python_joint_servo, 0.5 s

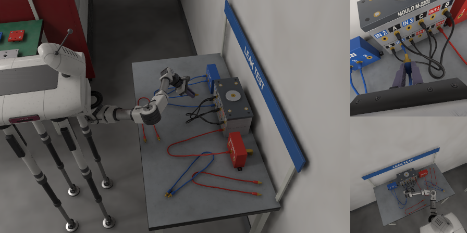R joints 34 108 -93 109 -118 83 94, 827 130 155, 66 -18 -73, -25 -97 1, 16. Torso joints 634. Base. Camera 513 -1250 1621, 9 64 -76, 99 -16 -2
arm.servo_j([0.591, 1.877, -1.626, 1.901, -2.060, 1.449, 1.640])
arm.gripper.move(0.016)
torso.move(0.634)
base.move(0.000, 0.000, 0.000)

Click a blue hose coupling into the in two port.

arm.servo_j([0.499, 1.780, -1.677, 1.659, -2.128, 1.193, 1.346])
arm.gripper.move(0.000)
